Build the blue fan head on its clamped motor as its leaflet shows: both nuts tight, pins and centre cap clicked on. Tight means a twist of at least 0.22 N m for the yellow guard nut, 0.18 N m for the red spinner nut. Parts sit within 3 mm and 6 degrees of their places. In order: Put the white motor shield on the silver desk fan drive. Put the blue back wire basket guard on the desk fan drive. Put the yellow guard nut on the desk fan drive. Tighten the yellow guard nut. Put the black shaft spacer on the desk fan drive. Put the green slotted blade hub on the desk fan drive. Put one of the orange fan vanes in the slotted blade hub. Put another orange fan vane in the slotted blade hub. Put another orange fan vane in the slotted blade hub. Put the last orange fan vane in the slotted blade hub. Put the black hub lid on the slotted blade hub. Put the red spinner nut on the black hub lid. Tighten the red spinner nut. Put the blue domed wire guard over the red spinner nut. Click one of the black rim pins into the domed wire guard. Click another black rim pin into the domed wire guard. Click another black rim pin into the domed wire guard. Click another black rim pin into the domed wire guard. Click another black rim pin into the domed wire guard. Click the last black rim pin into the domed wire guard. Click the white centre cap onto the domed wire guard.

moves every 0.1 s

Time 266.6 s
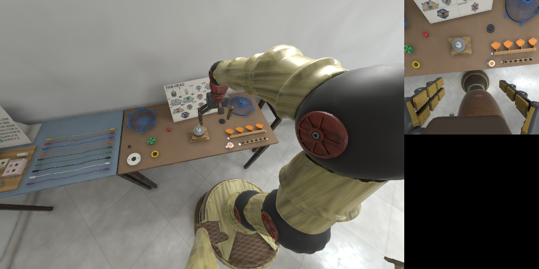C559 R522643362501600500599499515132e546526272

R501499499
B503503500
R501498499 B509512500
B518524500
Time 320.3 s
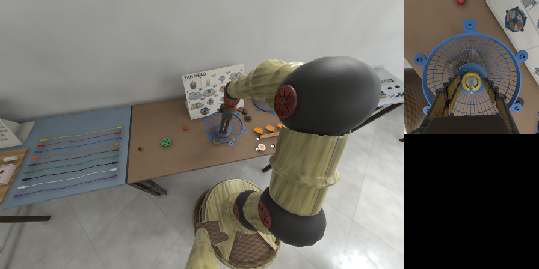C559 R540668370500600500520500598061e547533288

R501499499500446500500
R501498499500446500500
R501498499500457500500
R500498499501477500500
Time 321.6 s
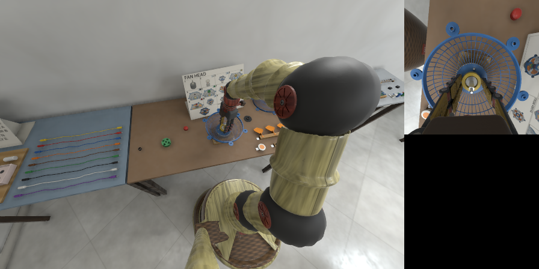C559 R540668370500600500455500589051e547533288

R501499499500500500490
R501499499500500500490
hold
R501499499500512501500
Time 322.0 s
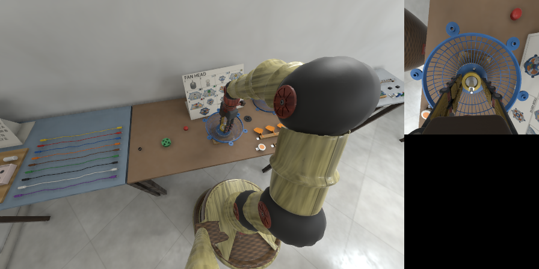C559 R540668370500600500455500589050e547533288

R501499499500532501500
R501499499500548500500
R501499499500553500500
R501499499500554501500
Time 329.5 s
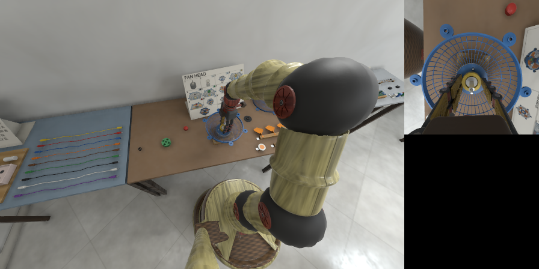C559 R540668370500600500471500596050e547533288

R501498499500554500500
R501498499500554500500
R501498499500554500500
R501498499500555501500
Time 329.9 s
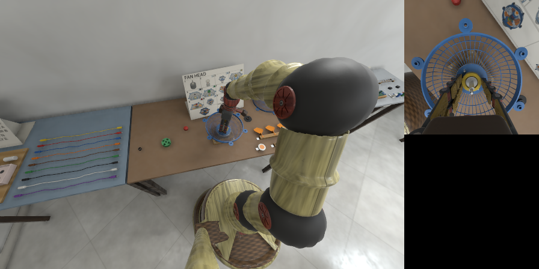C559 R540668370500600500544500590050e547533288

R501498499500555501500
R501498499500554500500
R501498499500554500500
R501498499500554501500
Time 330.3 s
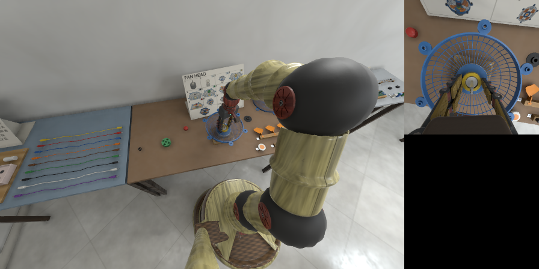C559 R540668369501600500590499544050e547533288

R501498499500555501500
R501498499500555501500
R501498499500554501500
R501498499500554501500
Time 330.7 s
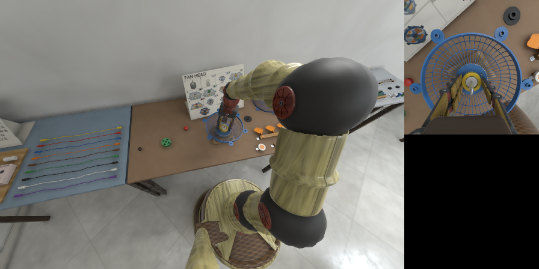C559 R540669369501600500592499461050e547533288

R501498499500554501500
R501498499500555501500
R501498499500555501500
R501498499500554501500
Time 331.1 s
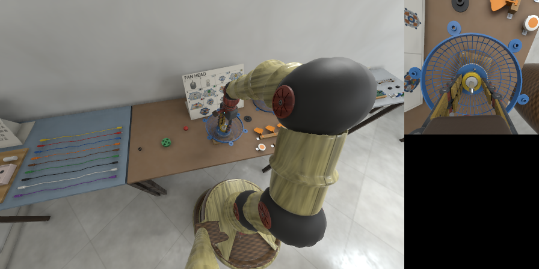C559 R540669369501600500540499409050e547533288

R501498499500554501500
R501498499500554500500
R501498499500555500500
R501498499500554500500
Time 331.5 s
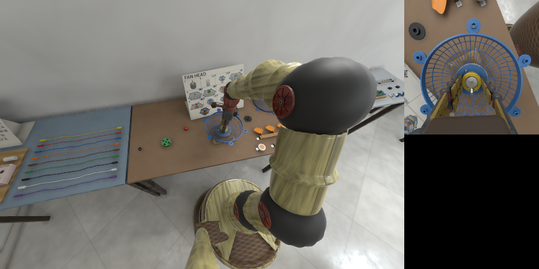C559 R540669369500600500467500406050e547533288

R501498499500554500500
R501498499500543500500
R501498499500523500500
R501498499500507500500
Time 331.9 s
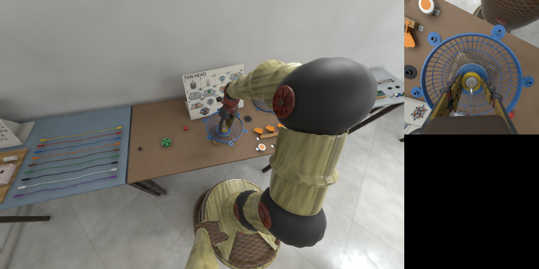C559 R540669369500600500421500439050e547533288

hold
hold
R501498499500500500511
hold
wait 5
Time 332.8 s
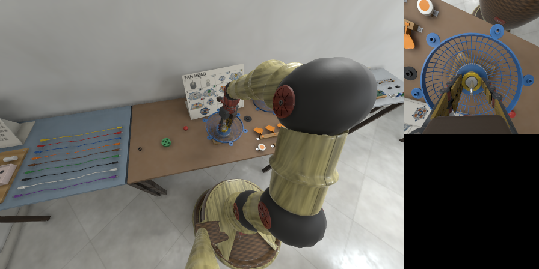C559 R539669369500600500420500439050e547533288

hold
hold
hold
R501499499500496500500
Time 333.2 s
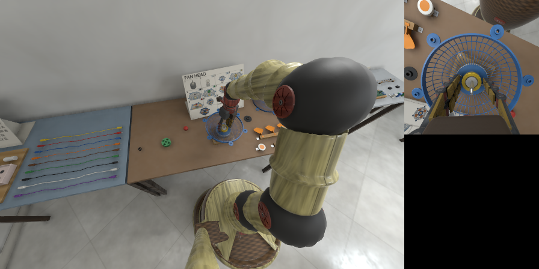C559 R540669370500600500421500439061e547533288

R501499499500479500500
R501499499500460500500
R501498500500448500500
R501498499500446500500
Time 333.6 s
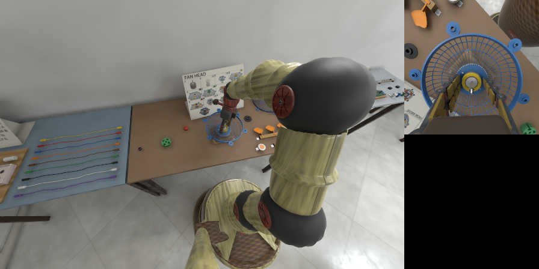C559 R540669370500600500456500410061e547534289

R501498499500446500500
R501499499500446500500
R501499500501446500500
R501499499500446500500
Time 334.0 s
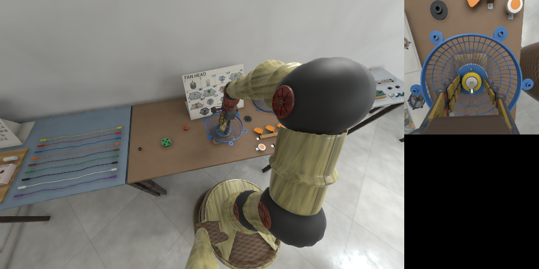C559 R540669370501600500529500404061e547533288

R501498499500445500500
R500498499500445500500
R501498499500446500500
R501499499500446500500
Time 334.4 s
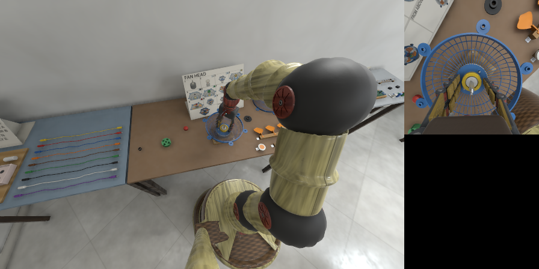C559 R539669370501600500587500450061e547533288

R501499499500446500500
R501499499500446500500
R501498499500446500500
R501498500500446500500
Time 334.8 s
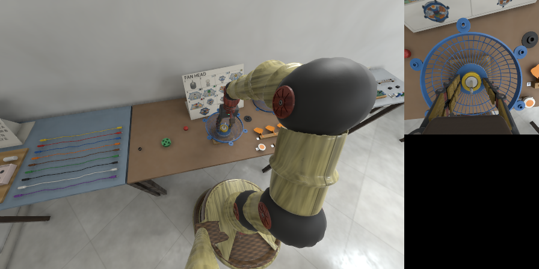C559 R540669369500600500599500514061e547533288

R501498500501446500500
R501499499501445500500
R501499499500445500500
R500499499500446500500
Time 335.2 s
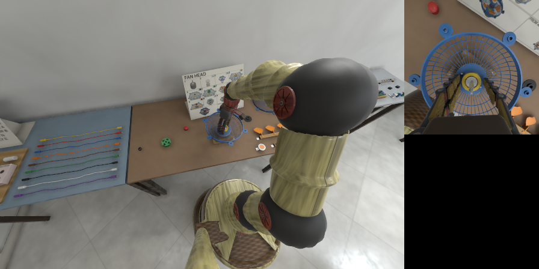C559 R540669370500600500555500584061e547533288

R500499500500446500500
R501498499501446500500
R501498499501446500500
R501498499500449500500
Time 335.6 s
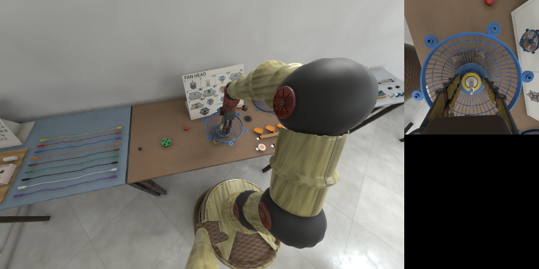C559 R540669370500600500493500600061e547533288

R501499499500466500500
hold
hold
R501498499500501500460
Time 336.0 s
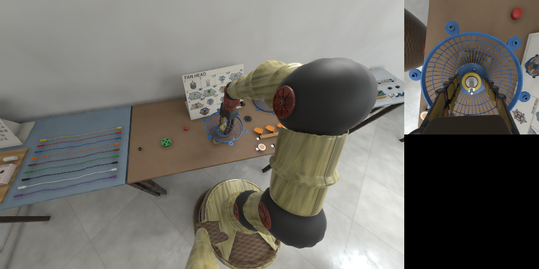C559 R540669370500600500455500589061e547534288

R500498499500500500460
R500498499500500500460
hold
R501499499
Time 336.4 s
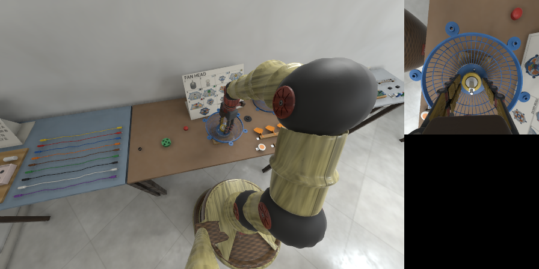C559 R539669370500600500455500589054e547533288

R501499499500500500460
R501499499500500500460
R501499499500500500490
R501499499500500500490
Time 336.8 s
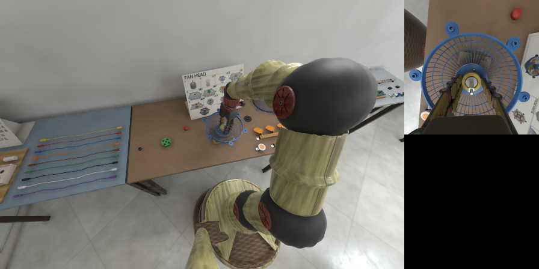C559 R539669370500600500455500589050e547534288

R501499499500500500490
R501499499500504500500
R501499499500523500500
R501499499500543500500
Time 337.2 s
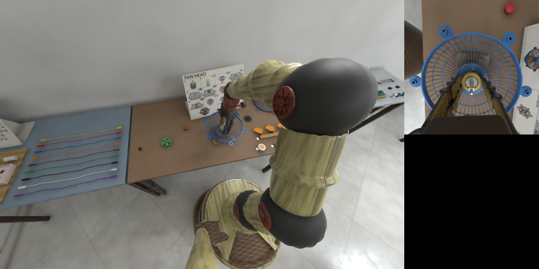C559 R539669370500600500465500594050e547533288

R501499499500556500500
R501499499500558500500
R501499499500559500500
R501499499500559501500
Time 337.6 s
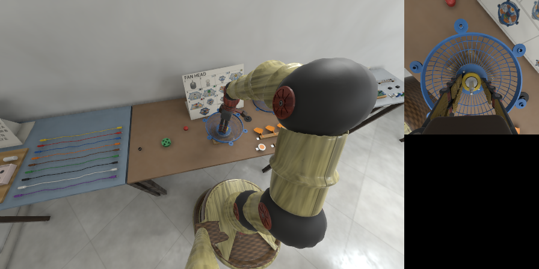C559 R539669370500600500551499586050e547533288

R501499499500559501500
R501499499500559501500
R501499499499559501500
R501499499499559501500
